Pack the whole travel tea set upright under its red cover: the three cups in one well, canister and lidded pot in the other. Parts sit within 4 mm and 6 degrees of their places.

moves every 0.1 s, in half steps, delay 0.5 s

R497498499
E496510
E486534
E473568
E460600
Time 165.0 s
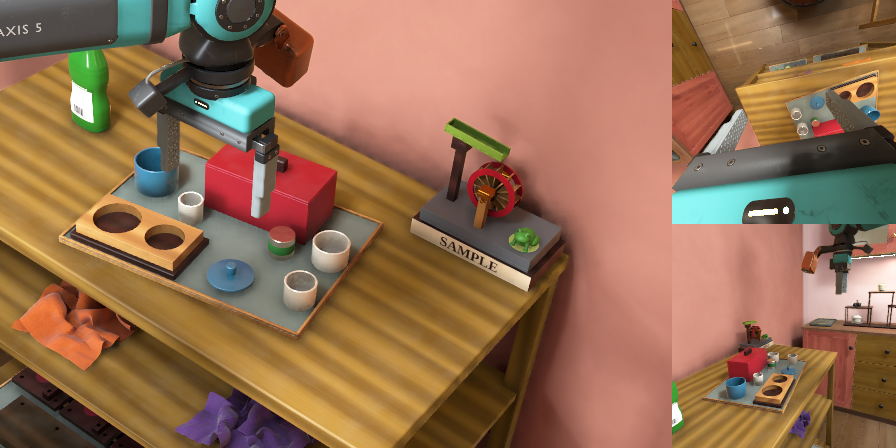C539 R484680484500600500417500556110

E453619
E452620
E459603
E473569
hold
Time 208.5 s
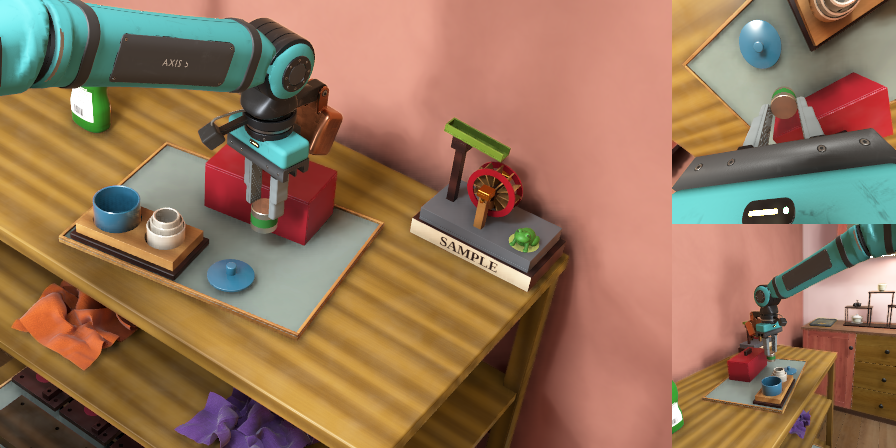C539 R495738553501600500430500571036

R382480509500494500500
R388488508500494500500
R403502506500496500500
R426516504501496501500
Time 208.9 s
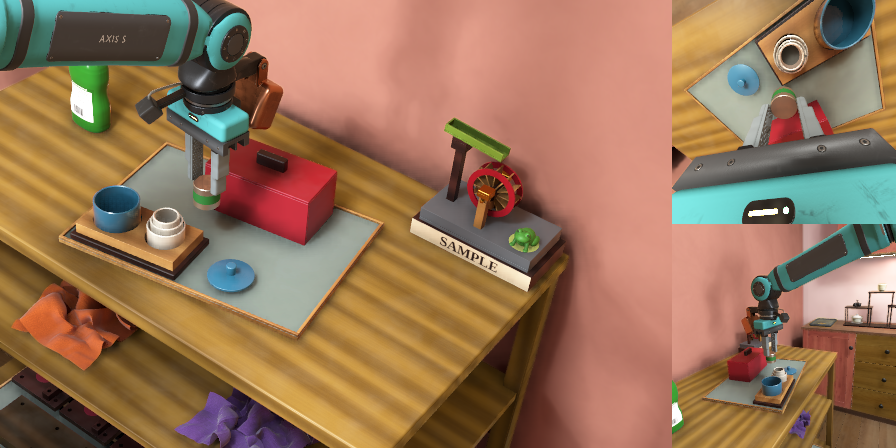C539 R474731555501600500427501569036

R456520501
R480516501
R494508500
hold
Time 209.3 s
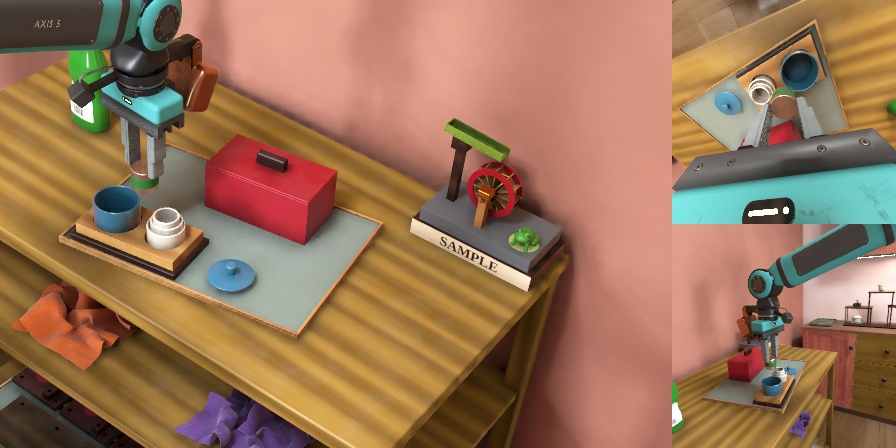C539 R453729557501600500425501566036

hold
hold
hold
hold
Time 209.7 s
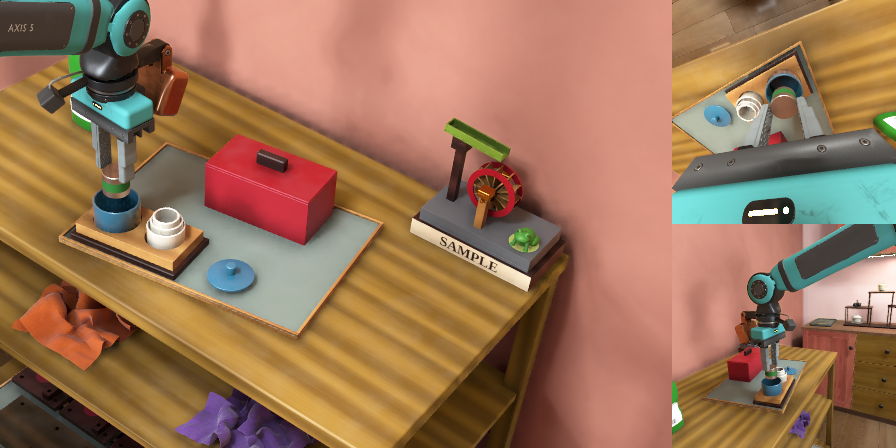C539 R446732557501600500424500565036

hold
R502498499
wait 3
R499502498
R499508498
R497522497
R497534497
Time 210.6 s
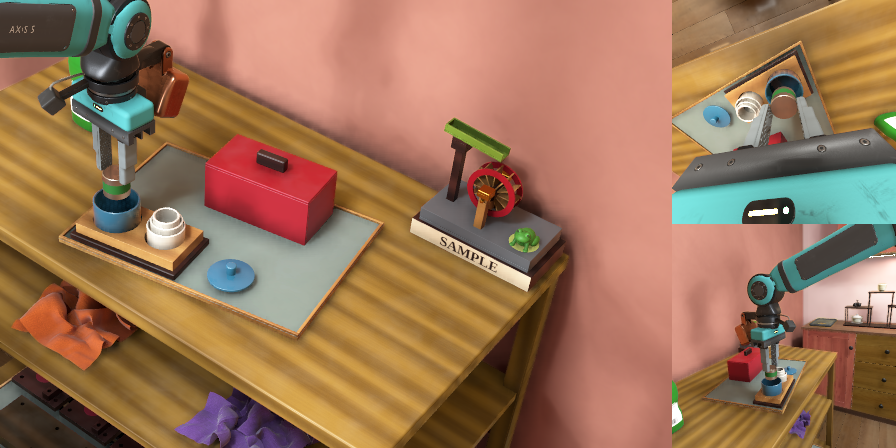C539 R446732557501600500424500565036

R499542498
R500542500
R499532498
R499520498
hold
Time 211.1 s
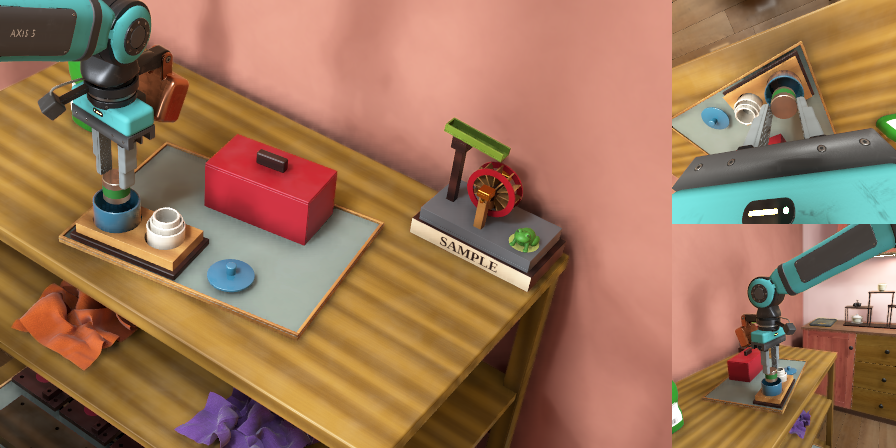C539 R446736557501600500424500565036

hold
hold
R499498498500500500510
R499498498500500500508
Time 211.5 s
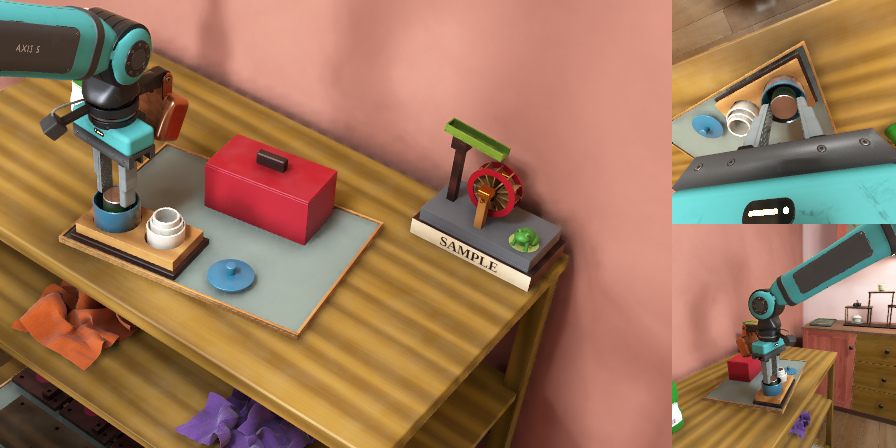C539 R446742557501600500424500565036

hold
hold
hold
R502492499
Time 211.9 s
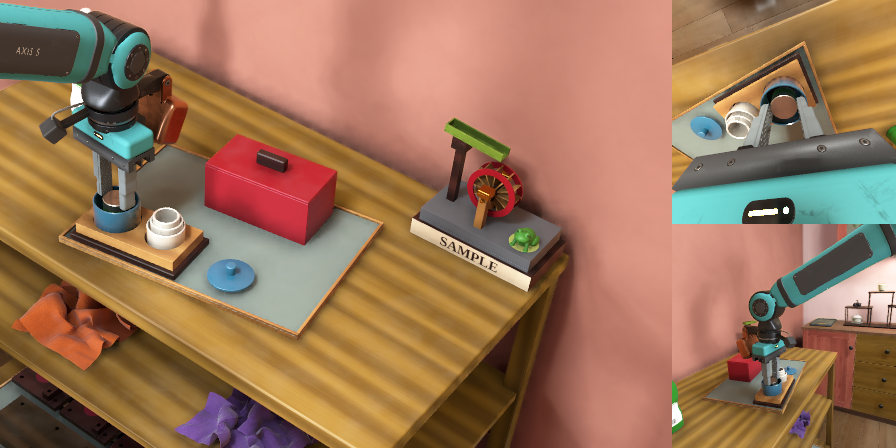C539 R446743557501600500424500565036

R505484496
R522472486505498496500
R546464474509496492485
R577466458514496488500
R600478448515496487500
R612490441515496487500
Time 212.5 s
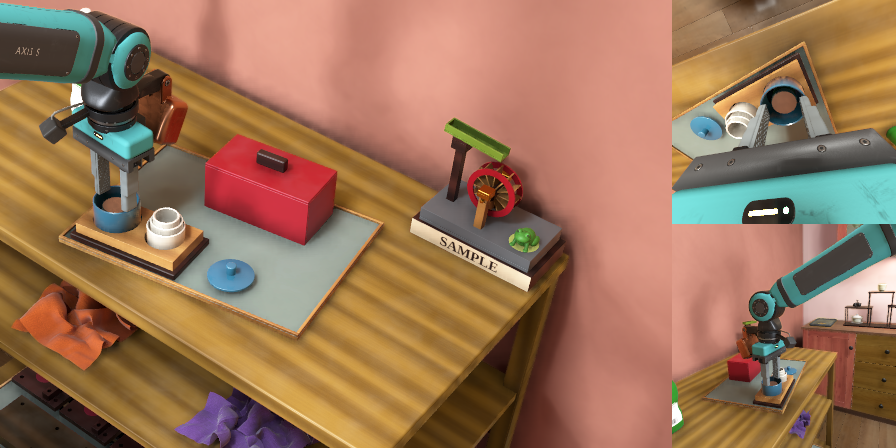C539 R446743557501600500424500565044

R616498439516494487500
R613508440516494487500
R608520443514496486500
R589534454513496487500
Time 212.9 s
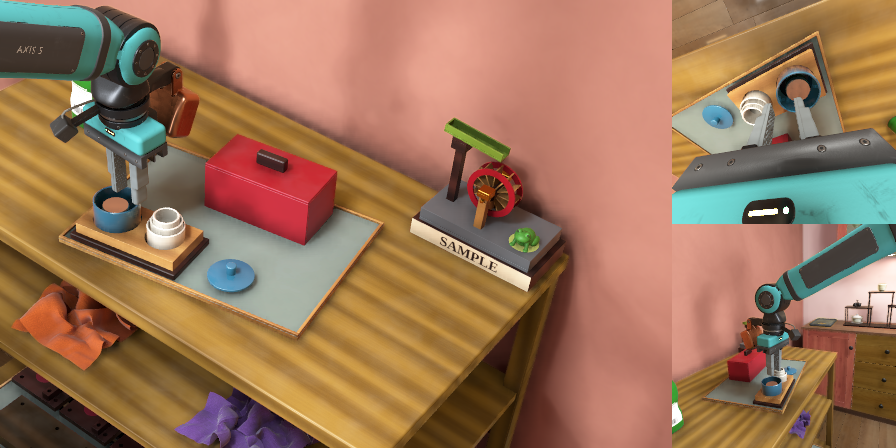C539 R455737552505600506423500563029

R565544466510498490500
R536540481
R516528491
hold
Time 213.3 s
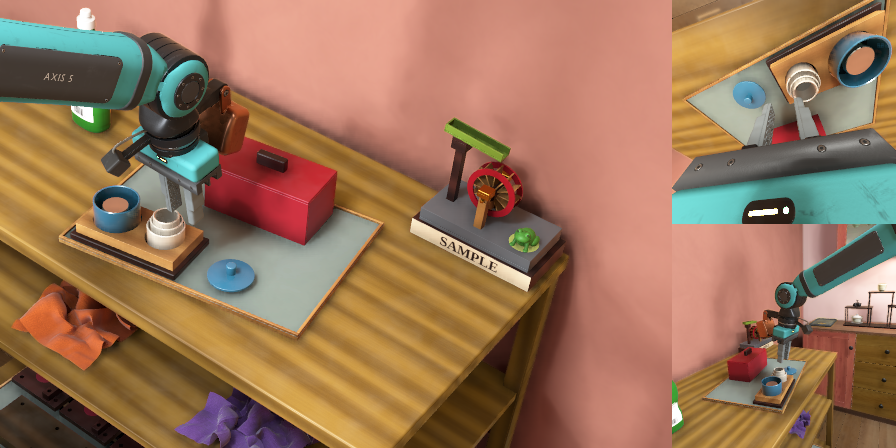C539 R476738542512598516421499561029

R499504498
hold
hold
R497500500
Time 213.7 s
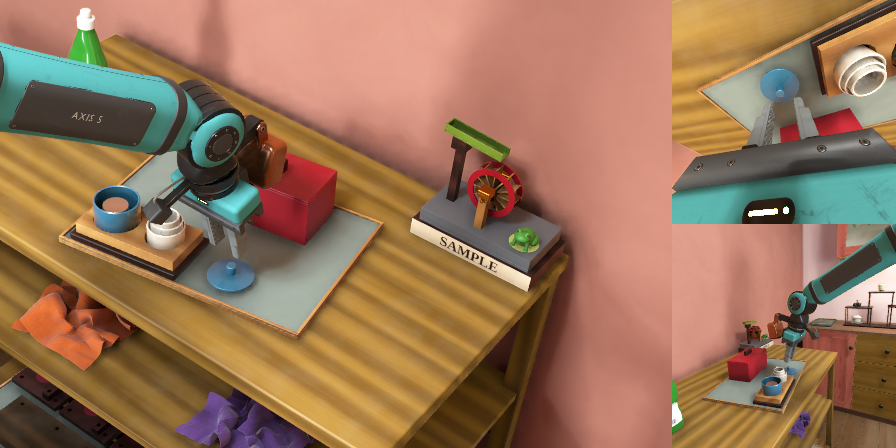C539 R487745537516596522420500560029

R498506501
R498516501502500499500
R498524501
R497530500
R497530500
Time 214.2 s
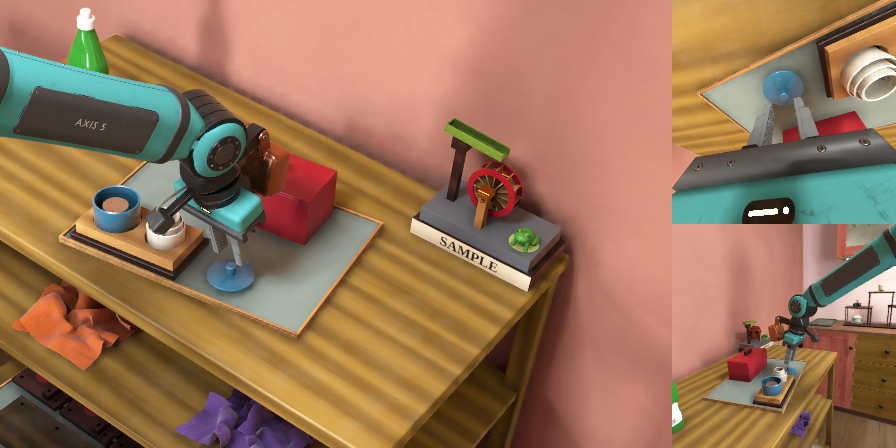C539 R487746536517596522420500560029

R497522500
R499512498
R499504498
R499500498
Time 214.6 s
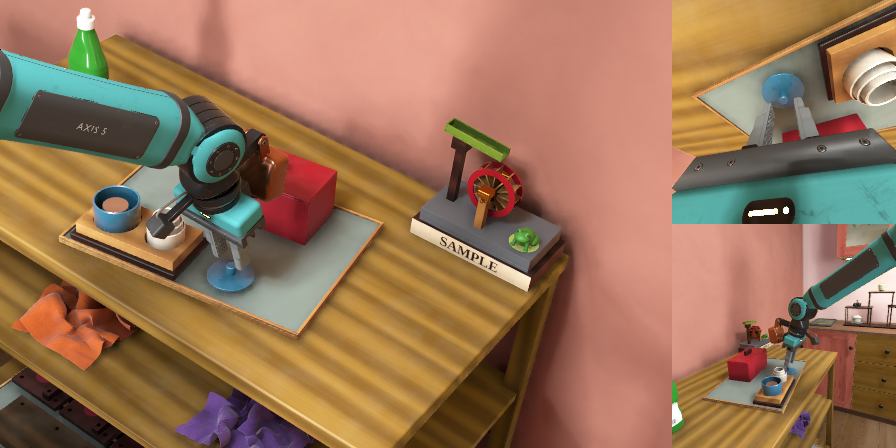C539 R487749536517596522420500560029

hold
R497496500500498500480
hold
hold
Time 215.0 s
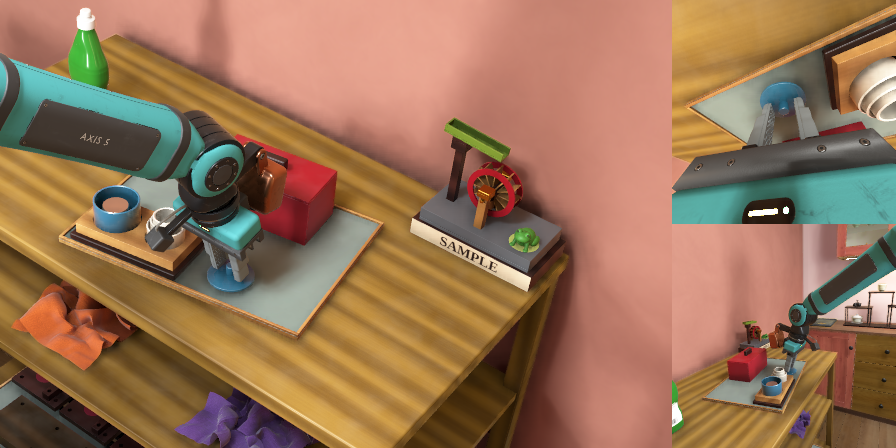C539 R487754537517596522420500560029

hold
hold
hold
R499492498
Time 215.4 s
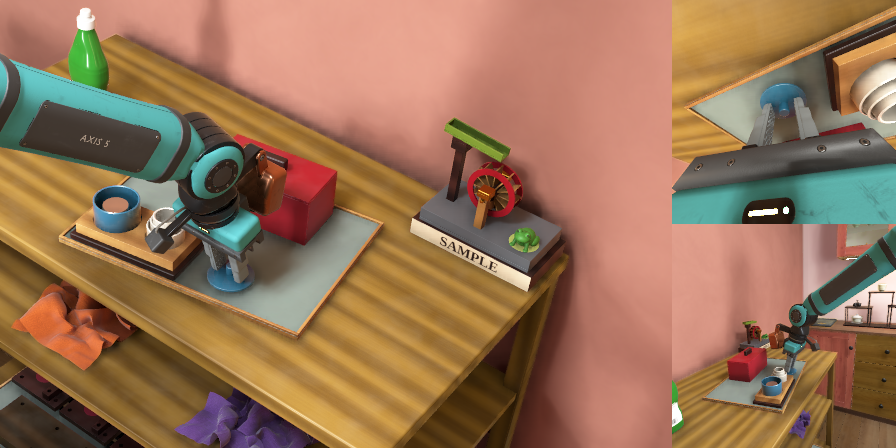C539 R487754536517596522420500559018

R499484498
R497462500
R492440503
R475416511500498500500
R458406521
R430416533500494500500
R411438544500494500500
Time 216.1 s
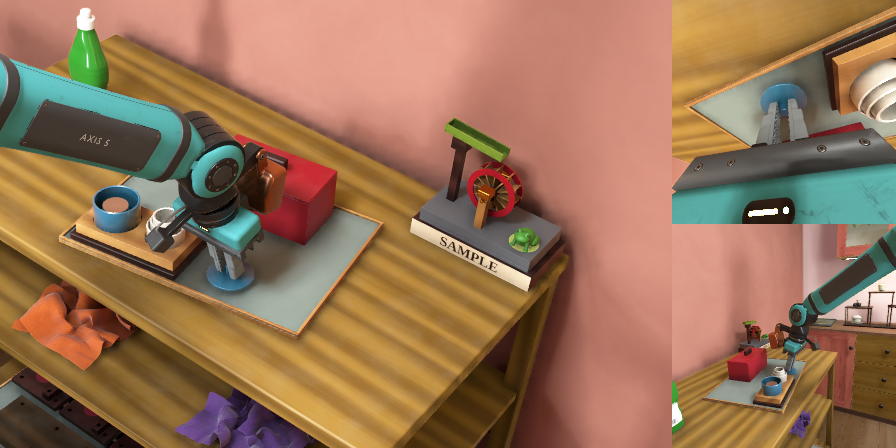C539 R487753536517596522419500559013

R397468551501492502500
R391486553501494502500
R390500555501494502500
R391506553501494502500
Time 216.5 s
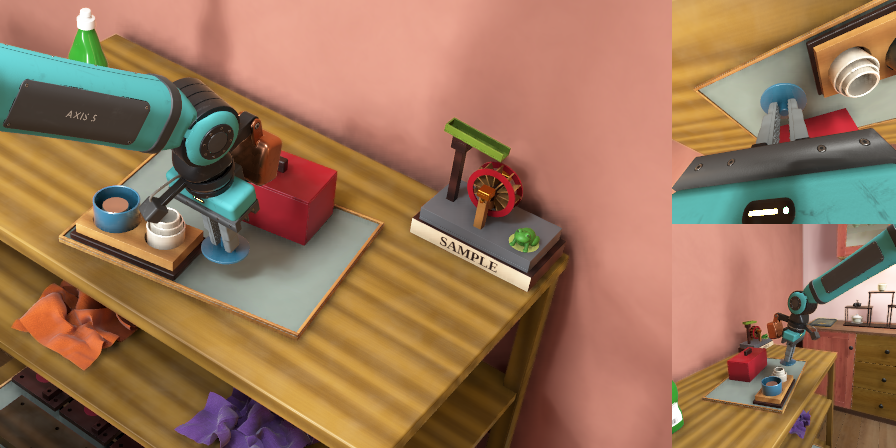C539 R484741538517596522419500558013

R404510546501494502500
R422512538500494500500
R449510525
R472510512
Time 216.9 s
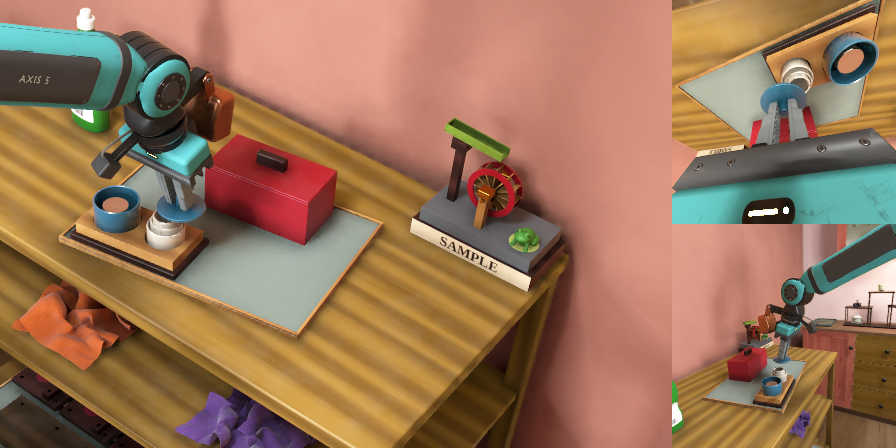C539 R467733547516596523417500555013

R490504503501498502500
hold
R499498498
hold
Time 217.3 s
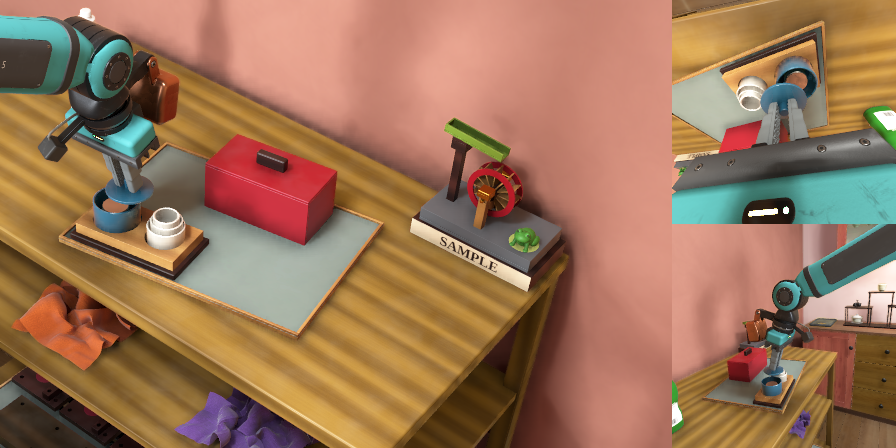C539 R449735556515596524415500552013

hold
R499500498
R499504498
R501512497
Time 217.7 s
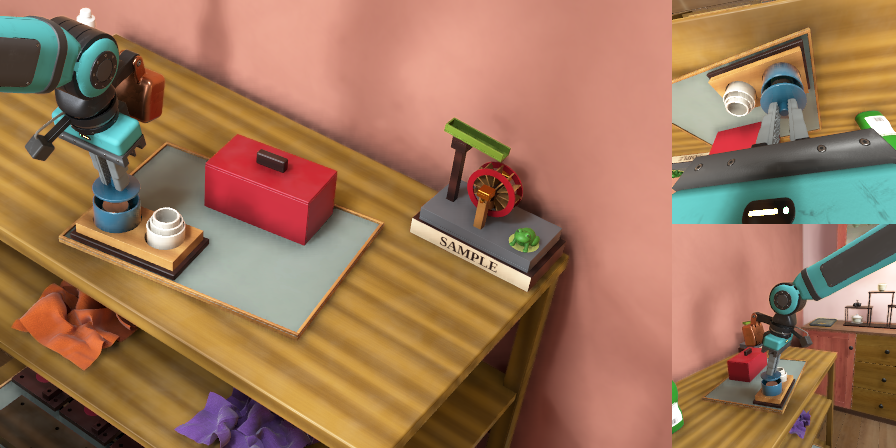C539 R446736558514596524414500551013

R501516497
R501518497
R499516498
R499510498
R499506498
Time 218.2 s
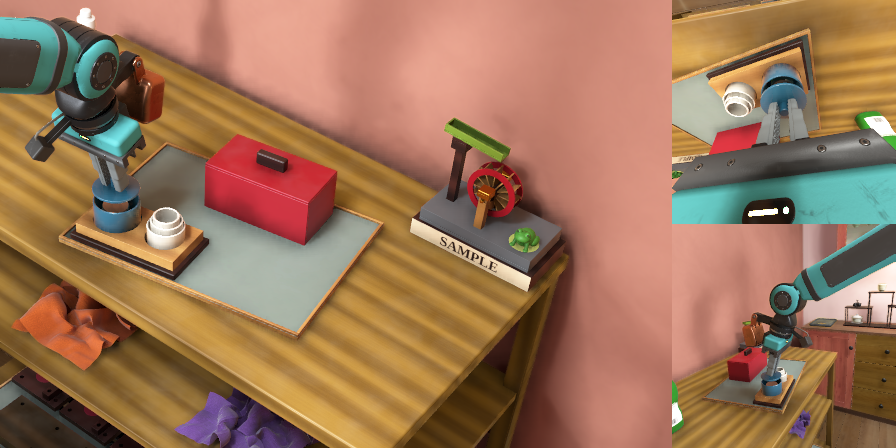C539 R446737557514596524414500551013

hold
hold
R499500498500500500510
hold
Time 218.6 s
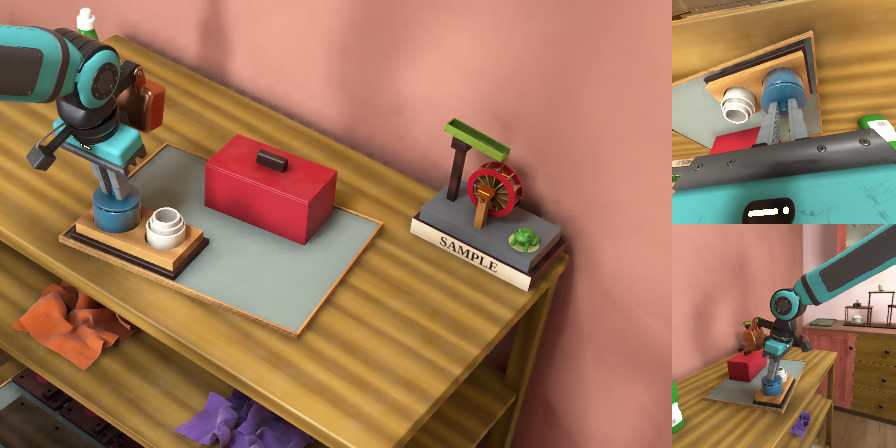C539 R446740557514596524414500551013

hold
hold
R499496498
R499492498
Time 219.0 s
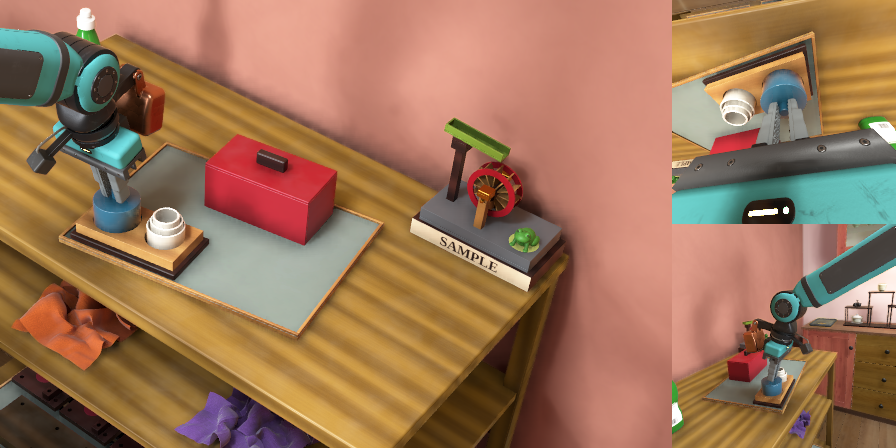C539 R446741557514596524414500551013

R500484500
R504468502
R515452505502500499500
R544448516502498499500
R575454525502498499538
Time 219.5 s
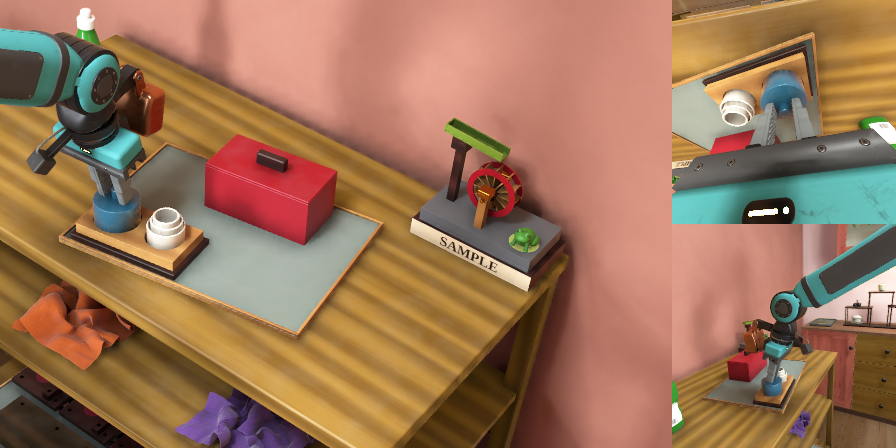C539 R446741557514596524414500551023

R603466537502496499500
R616474541502496499500
R622480543503496498500
R623486543503496498500
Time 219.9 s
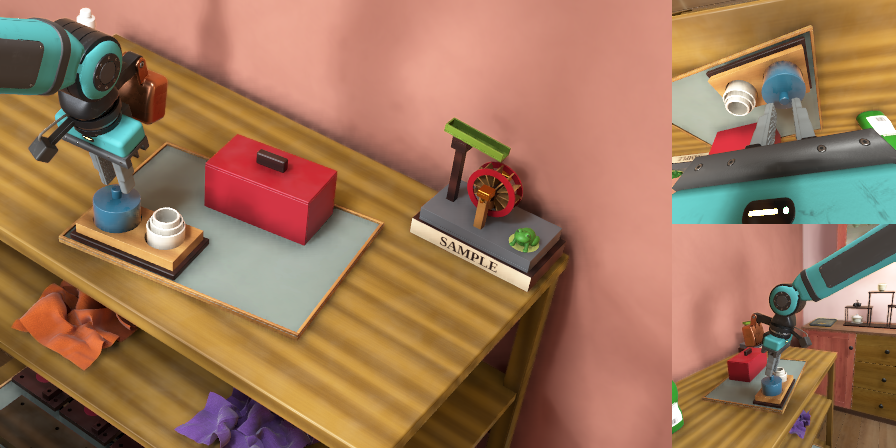C539 R447735558514596524414500551023

R622488542
R619488542501496497500
R607492538501496497500
R589496532
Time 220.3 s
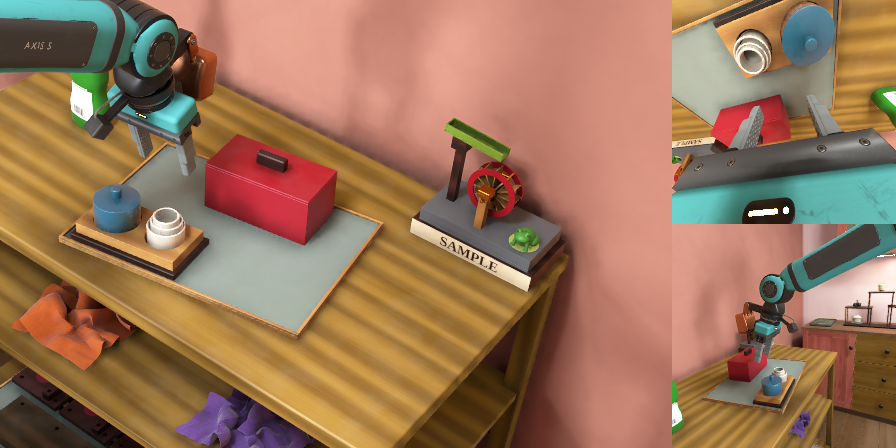C539 R466730565514596525413500549061

R560500520
R532502510502500499500
R511502503
hold
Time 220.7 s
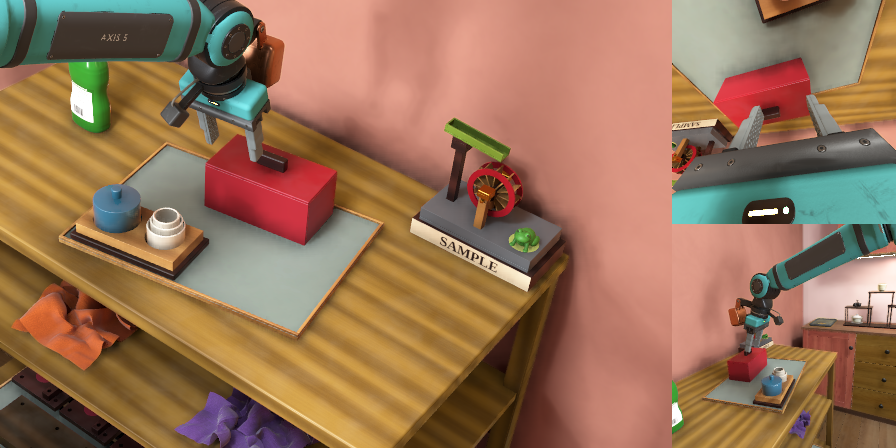C539 R488728573514595527412500547061

hold
hold
hold
hold
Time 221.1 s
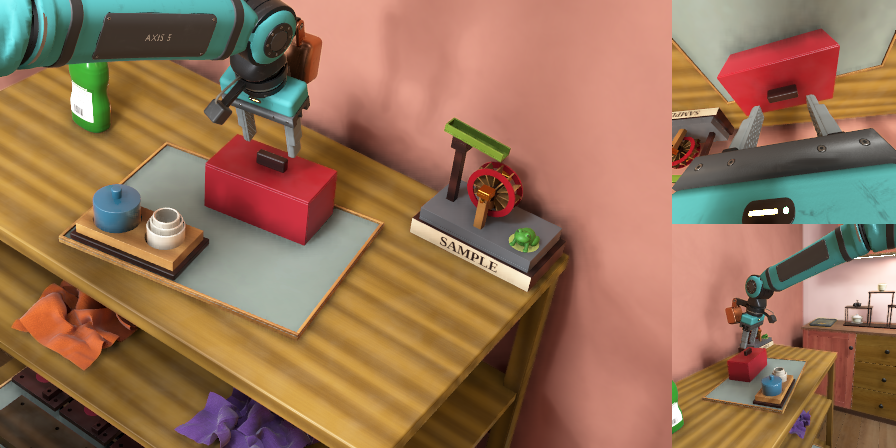C539 R498728576514595527411500546061

R497496499
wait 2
R497500499
R497506499502498499500
R497516499
R497524499
R497530499
R497530499
R497522499
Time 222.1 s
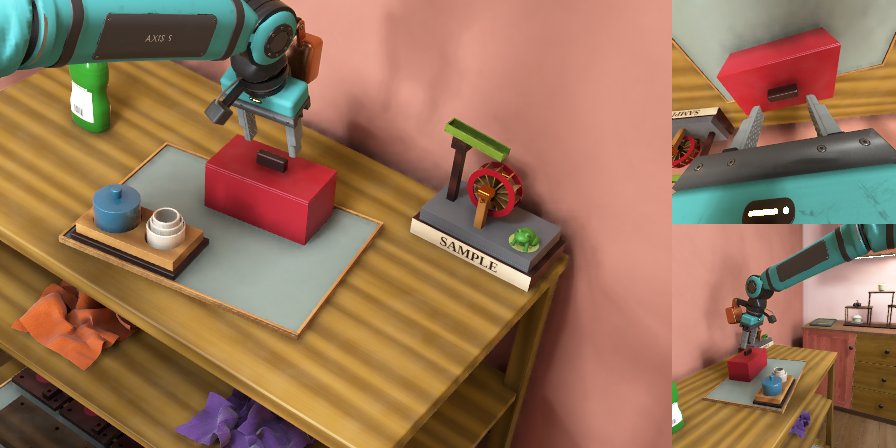C539 R499728576514595528411500546061

R499512498
R499504498
hold
hold
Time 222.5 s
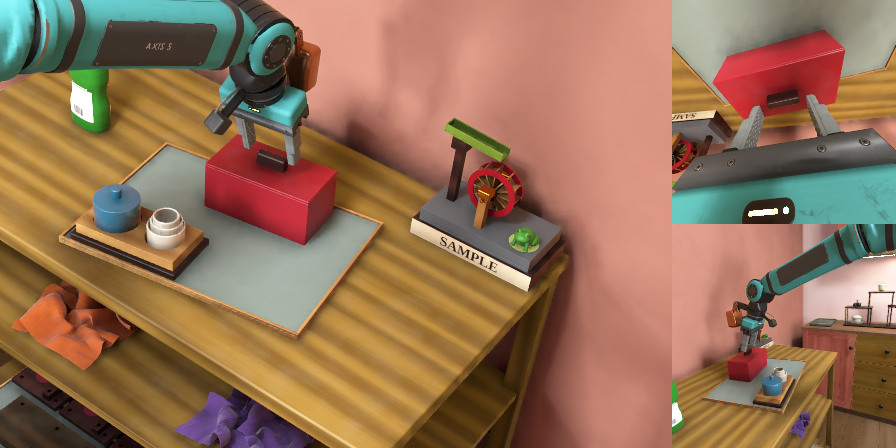C539 R498733576514595528411500545061

R497498499499500498479
hold
hold
hold
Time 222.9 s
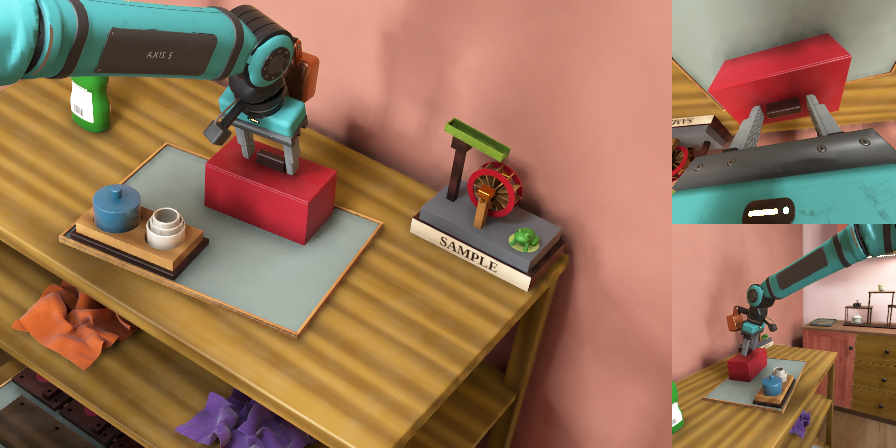C539 R498736576514595528411500545061

hold
R500498500500498500494
hold
hold
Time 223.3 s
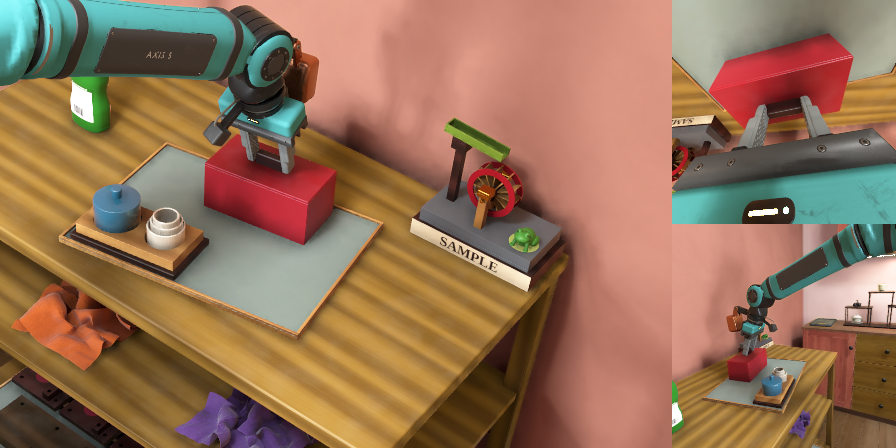C539 R498736576515595528411500545046

hold
R497492499
R497482499
R495458498
R488434495
R470412484
R448404472
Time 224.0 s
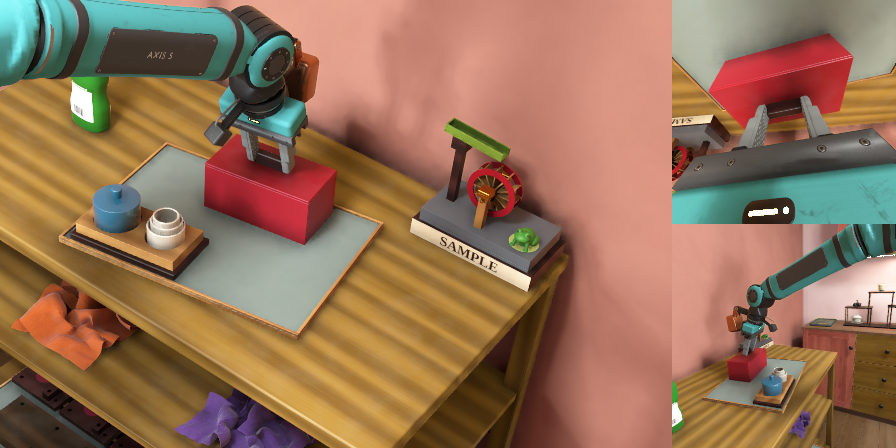C539 R498736576514595528410500544046

R423414458
R405436449
R394460443
R388474442
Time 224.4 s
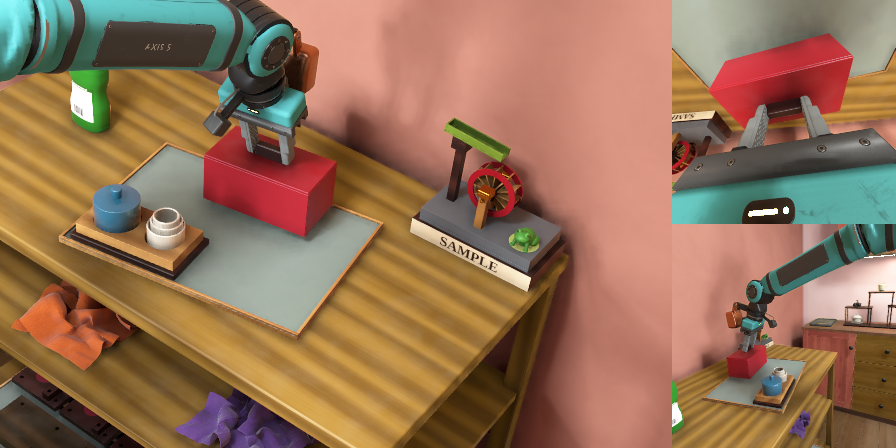C539 R498731576514595528410500544046

R387484443
R388488442
R400492447
R418494456
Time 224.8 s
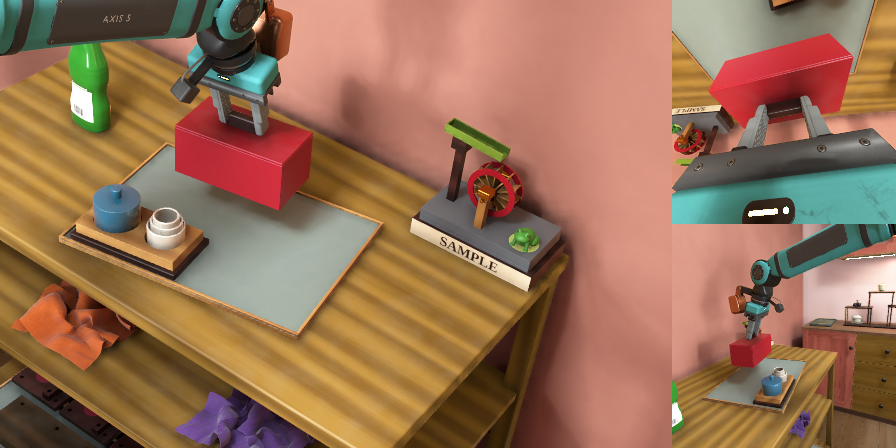C539 R486716570515595528410500545046

R446500471
R470502484
hold
hold
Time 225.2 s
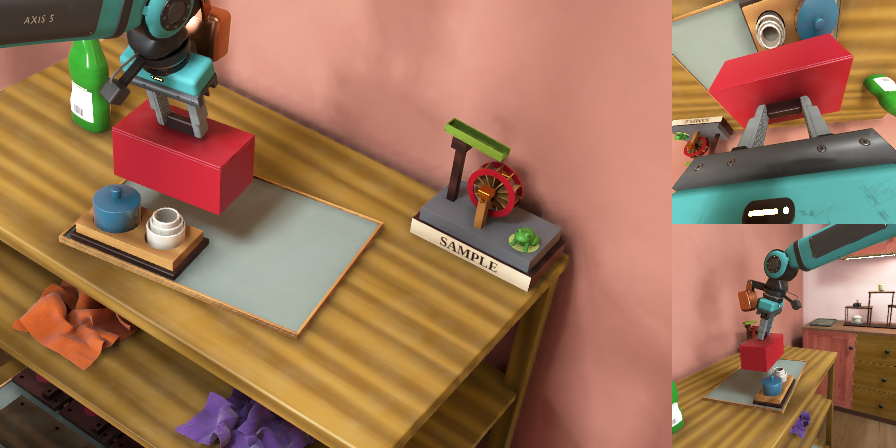C539 R466713560515595528410501545046

hold
hold
hold
R499502498
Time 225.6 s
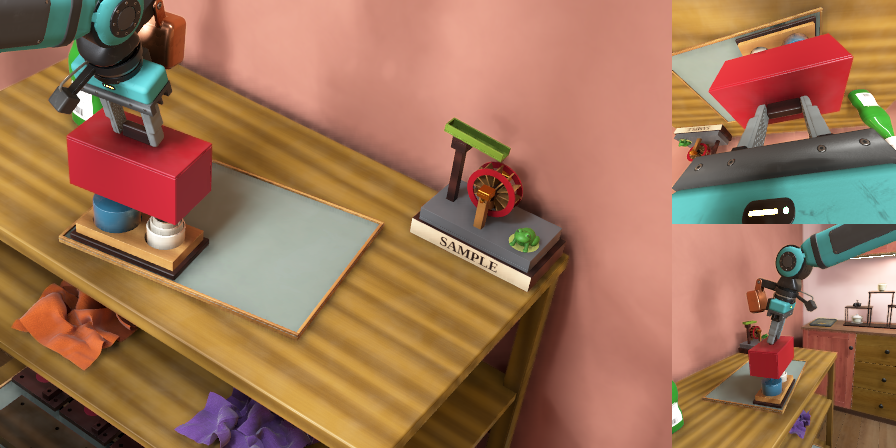C539 R454713553514595528410500545046

R499512498
R501532497
R501550497
R499562498
R499562498
R499552498
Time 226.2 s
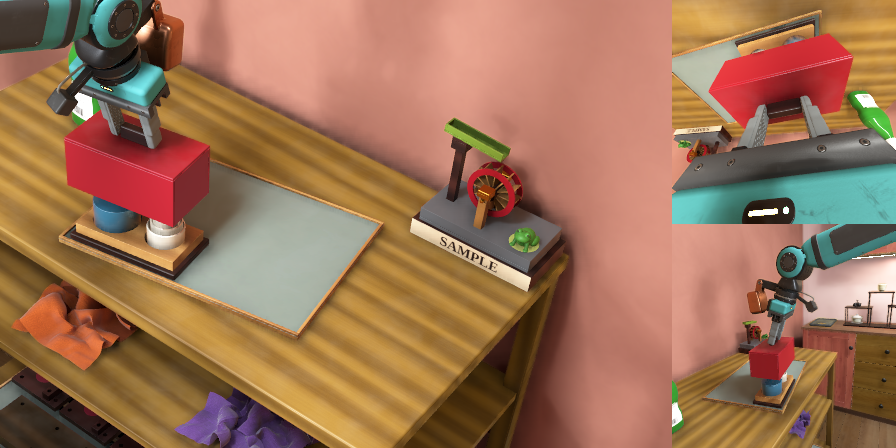C539 R454714553514595528410500544046

R499540498
R499530498
R496526497
R499520498
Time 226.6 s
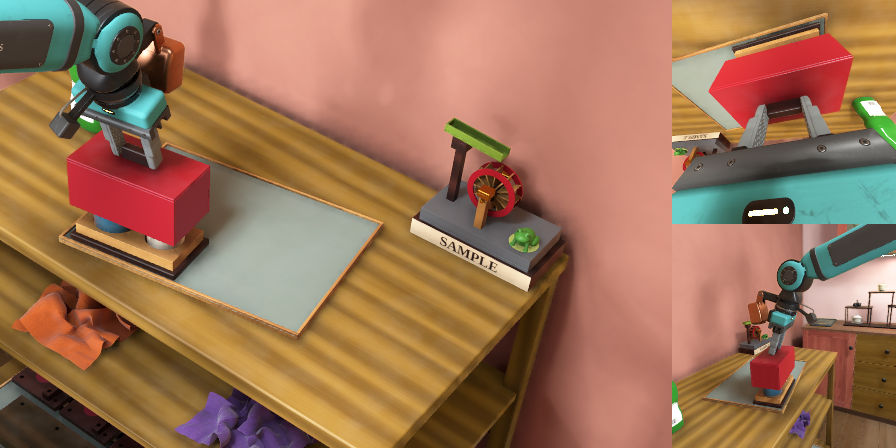C539 R454723553514595528410500545046

R499514498
R499506498
hold
hold
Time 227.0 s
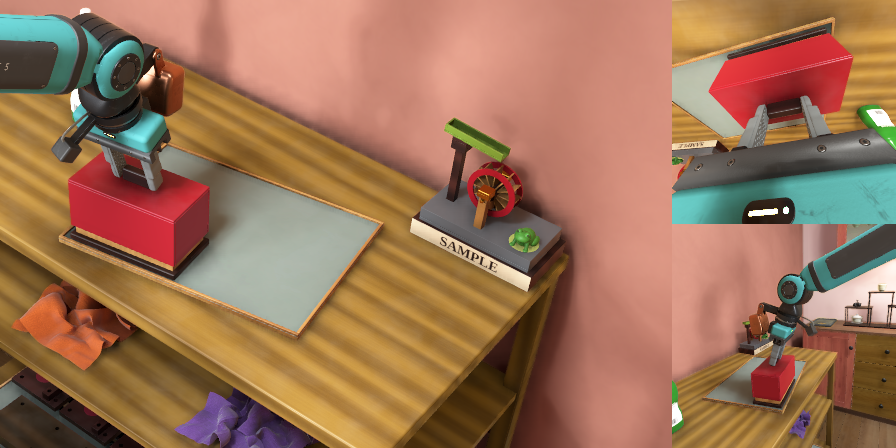C539 R454731553514595528410500545046

hold
hold
hold
R500498500
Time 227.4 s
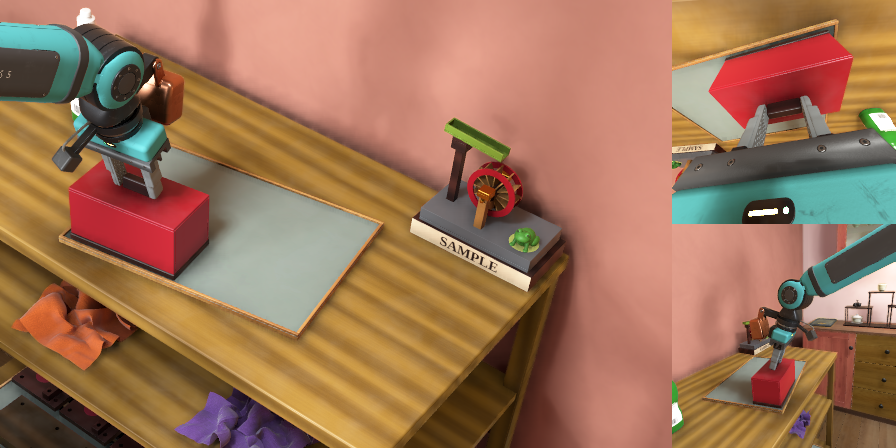C539 R454734553514595528410500544046

hold
hold
hold
R499500498500500500510
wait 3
R499496498
R499494498
R499486498
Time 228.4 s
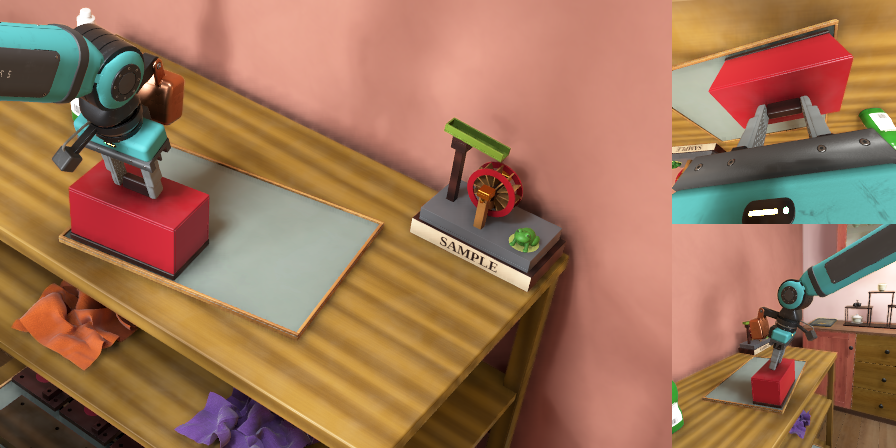C539 R454734553514595528410500544055

R499470498
R498450496500500500540
R493428490500500500540
R488412479500500500540
R474410461500500500531
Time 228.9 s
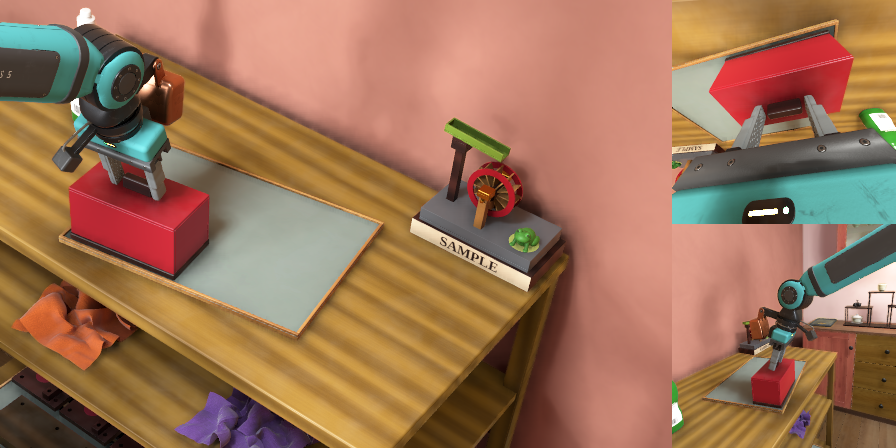C539 R454734553514595528410500544056

R465418448
R462436445
R468454453
R480472470
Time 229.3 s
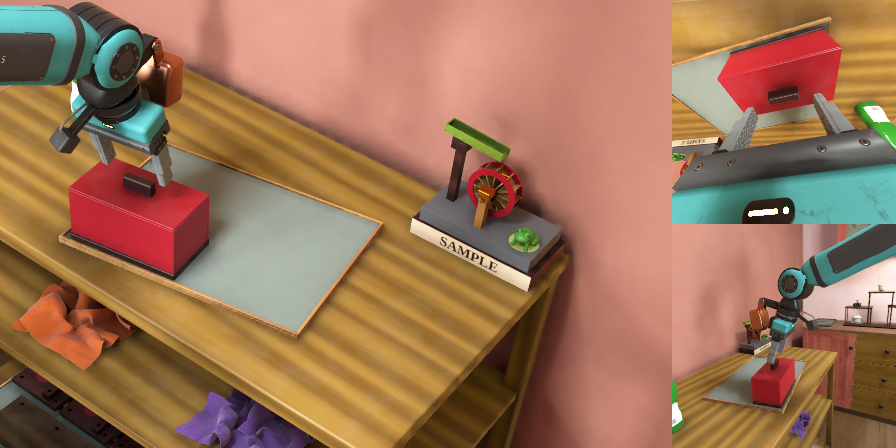C539 R454724552514595528410500544090

R488486481
hold
R498496496
hold
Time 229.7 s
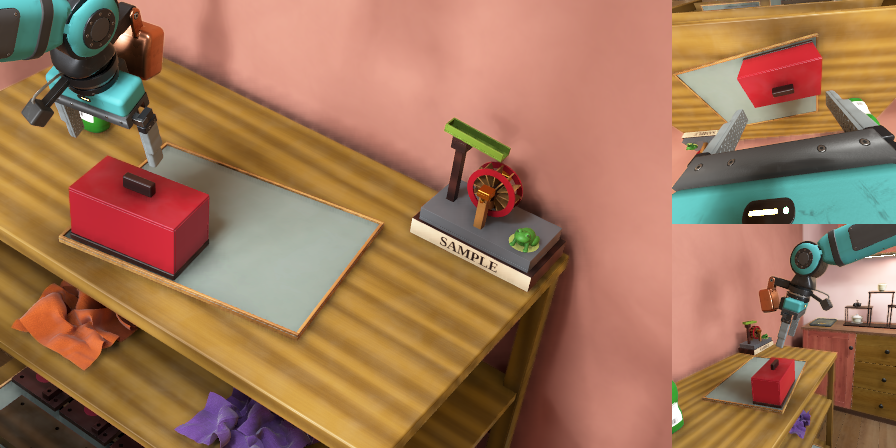C539 R448711544514595528410500544110

hold
hold
hold
hold
